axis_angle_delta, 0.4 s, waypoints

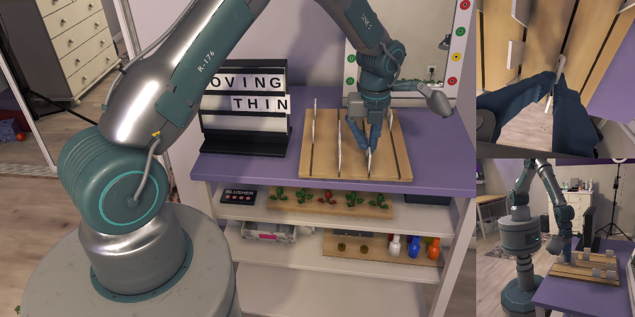R 634 -153 50, 7 3 -100, 44 -90 0, 3. Camera -179 -437 638, 60 54 -58, 61 -79 -11

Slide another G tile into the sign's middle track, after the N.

position: -0.1 1.5 4.9; rotation: 0.02 0.00 1.00 11.4; gripper: 0.0
